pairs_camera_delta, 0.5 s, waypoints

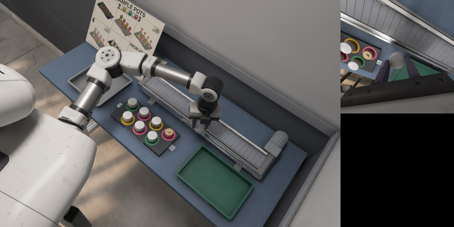R 118 46 1052, -8 56 82, 100 7 5, 39. Base. Camera 1004, 8 -57 -82

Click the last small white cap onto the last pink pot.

position x=-107 y=-5 z=+17 rotation rx=-0.3 ry=-0.4 rz=+0.2 grip=-10
